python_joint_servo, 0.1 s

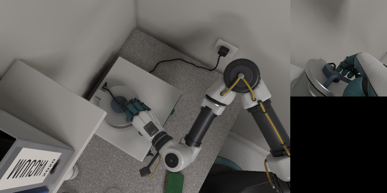R joints -28 104 131 12 -102 125, 415 -509 236, 28 -58 -77, 33 -69 64, 64, tips 14 8 125, 21 87 126, 4 86 125, -12 87 122, -28 89 109. Torso joints 391. Camera 417 -339 1121, -7 -25 -97, -97 25 1
arm.servo_j([-0.491, 1.811, 2.288, 0.201, -1.775, 2.179])
arm.gripper.move(0.064)
arm.move_thumb(0.014, 0.008, 0.125)
arm.move_index(0.021, 0.087, 0.126)
arm.move_middle(0.004, 0.086, 0.125)
arm.move_ring(-0.012, 0.087, 0.122)
arm.move_little(-0.028, 0.089, 0.109)
torso.move(0.391)

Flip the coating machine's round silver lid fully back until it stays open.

arm.servo_j([-0.494, 1.814, 2.246, 0.205, -1.735, 2.173])
arm.move_thumb(0.015, 0.007, 0.125)
arm.move_ring(-0.013, 0.088, 0.122)
